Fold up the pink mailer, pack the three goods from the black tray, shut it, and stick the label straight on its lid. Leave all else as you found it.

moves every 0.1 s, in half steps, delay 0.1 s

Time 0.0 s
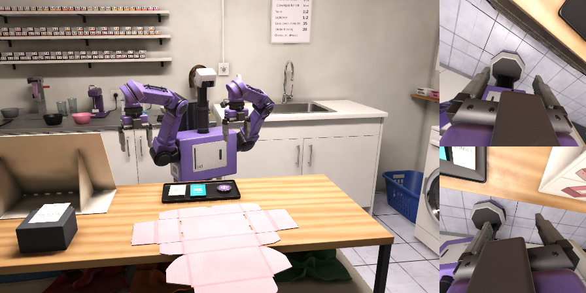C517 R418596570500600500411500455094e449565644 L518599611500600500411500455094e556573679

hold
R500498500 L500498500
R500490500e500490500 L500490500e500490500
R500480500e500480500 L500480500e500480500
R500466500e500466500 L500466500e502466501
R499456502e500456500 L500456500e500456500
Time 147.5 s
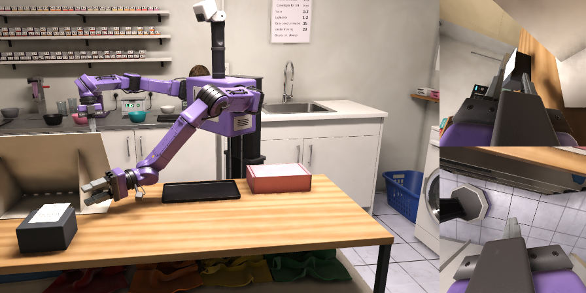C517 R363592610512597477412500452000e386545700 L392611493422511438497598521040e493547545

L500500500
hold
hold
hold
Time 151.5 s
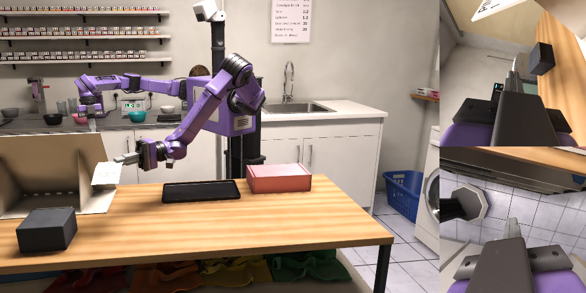C517 R363592610512597477412500452000e386545700 L417586501422502437500600504000e514521545

hold
R500500500 B500500502
B499500508
B497500517
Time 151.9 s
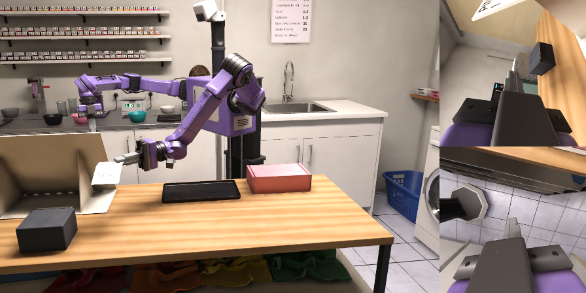C517 R363592609513597477412500452000e386545700 L418586501422502437500600504000e514521545

B494500527
R504498498 L505498499 B492500535
B491500543
L504498500 B490500551
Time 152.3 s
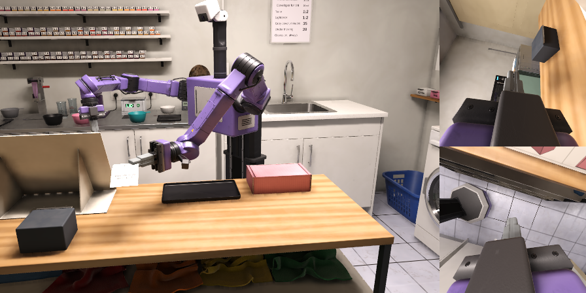C517 R370592599514597478417500445000e386545693 L434586495428502431500600504000e524521547

R501500498 B488499559
L503502499 B486499566
L504500500 B485499571
R504498500 B485499575
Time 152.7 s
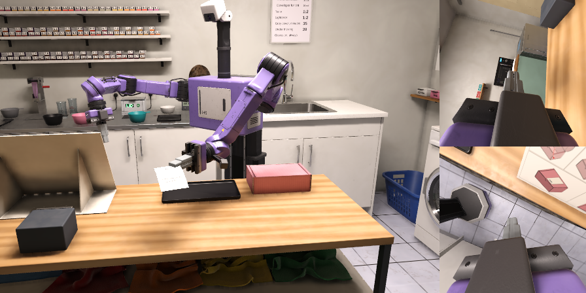C517 R387593579518597481427500431000e387545675 L468586488441502420499600504000e546521554

B484499580
L500498500500498500500 B483499584
B482498586
R502498501 B482498588
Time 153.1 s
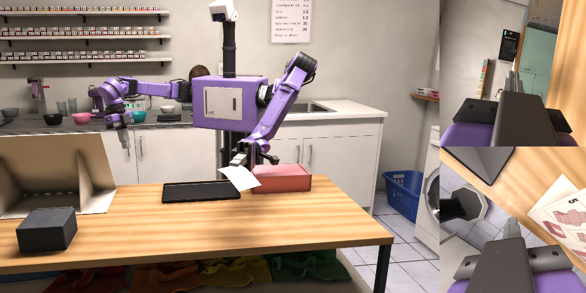C517 R415593558522597486445500417000e392545652 L514586488461502408498600503000e575521569

B482498588
L501500503 B483498586
B483498584
B484498582
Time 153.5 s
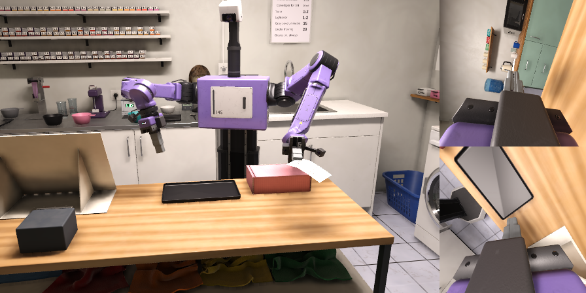C517 R450592543524597492467500405000e404545629 L564586500485502401497600503000e602520594

B484498579
B485498575
B486499569
B487499562
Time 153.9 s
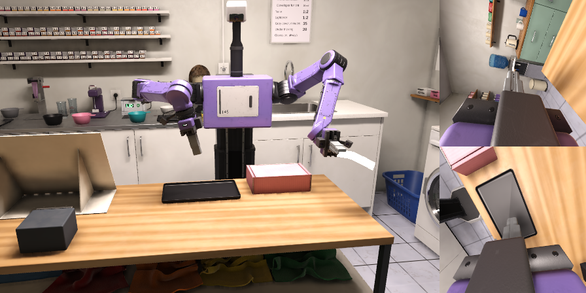C517 R483592538526597497489500401000e420544610 L604586521508502400497600502000e620521621

L497498498 B489499556
B490499550
R497500501 B492499542
L498500499 B494499533
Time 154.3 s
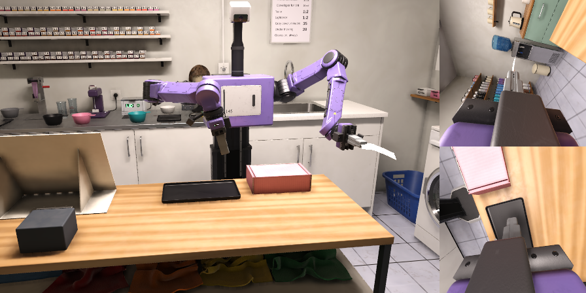C517 R506592538526597501504500400000e434544600 L628586540523502403496600502000e629520643

R496500500 L497500498 B496499524
B498499515
R495502497 L496500495
hold
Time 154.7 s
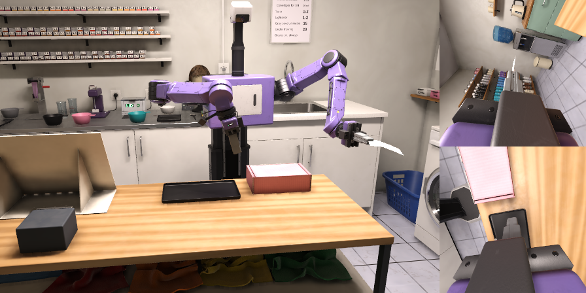C517 R514592539526597503510500401000e440544596 L636586548528502404496600501000e632521653

L498500499
hold
R501498503
hold
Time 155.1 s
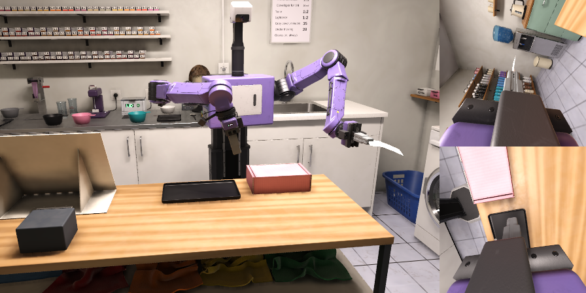C517 R514592539526597503510500401000e440545596 L636586547528502404496600501000e632520653

hold
L500500500500502500500
hold
R500500500
hold
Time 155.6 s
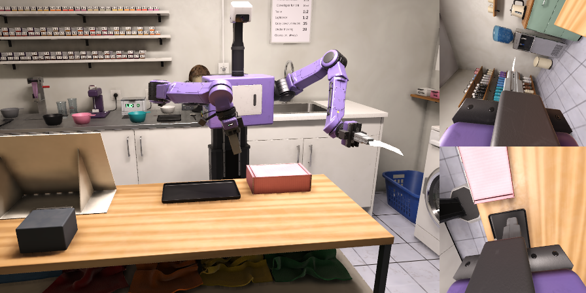C517 R514592539526597503510500401000e440544596 L636586547528502404496600501000e632521653

hold
R522504506488458500540 L462508510512514500500 B500500500
R545508510478416499540 L424514521523526500500
R565512514469382498540e539526483 L391520530531540499500e498468531
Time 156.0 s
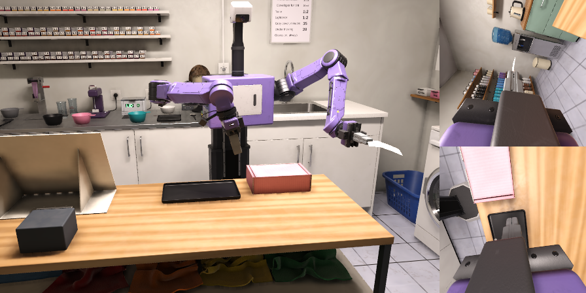C517 R516593539525597503520497402015e440545596 L633587548525505403496600504000e632520653

R572512516467372497516e545532482 L382520534531544499500e503472532
R572514516464370498500e544536484 L379522534525548501500
R572512516464368498500e551532483 L379520534521550500500
R570514515464368498500e552530486 L378520536518552501500
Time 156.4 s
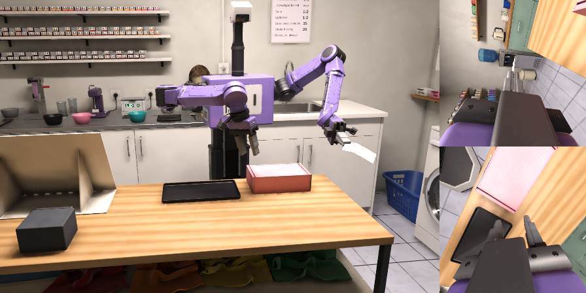C517 R527595542525597503579481442046e447549593 L614590553501521402500598521000e632515658

R567512515469376498500e553530489 L378518536512554502500
R547508511478412499500 L377516538507554504500
R527504506487452499500 L379514539501556505500
L379512539497554505500
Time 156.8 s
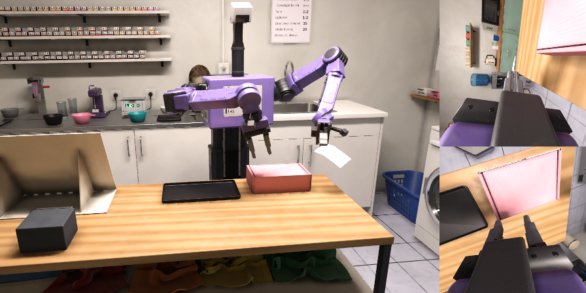C517 R537597544524597503597476504046e456554591 L594593559472527408506596526000e636517661

R502500501498496499500 L378510541492554507500
L378510541487552511500
L379510542483552513500
R500500500 L382508541479550516500
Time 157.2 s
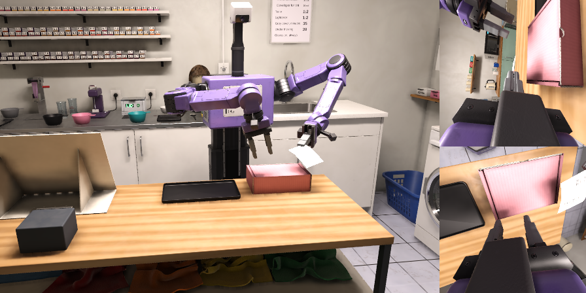C517 R538597544524597502597476508046e456554591 L574595565445521419509598520000e641526661

L385510540474548517500
L398524529474540517500
L417540517479532516500
L448536507487520511500
